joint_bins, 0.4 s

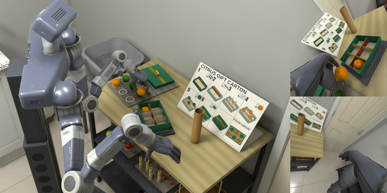R joints 83 67 -50 108 69 -97 8, 422 -408 1241, 0 0 -100, 100 0 0, 96, tips 15 -12 123, 21 106 124, 4 106 125, -13 107 122, -28 104 102. L joints -35 18 68 111 15 -94 -51, 442 267 1031, 4 -1 -100, -94 33 -4, 27, tips 15 -18 125, 15 -75 125, 6 -45 63, -10 -42 56, -22 -42 51. Torso joints 748. Base. Camera 215 -1300 2335, 12 75 -65, 99 -15 0

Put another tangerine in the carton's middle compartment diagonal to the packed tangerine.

128 128 128 128 128 128 128 255 128 128 128 128 128 128 128 128 128 128 128 128 128 128 128 118 156 97 95 108 138 124 30 128 128 128 128 128 128 128 128 128 128 128 128 128 128 128 128 128 128 128
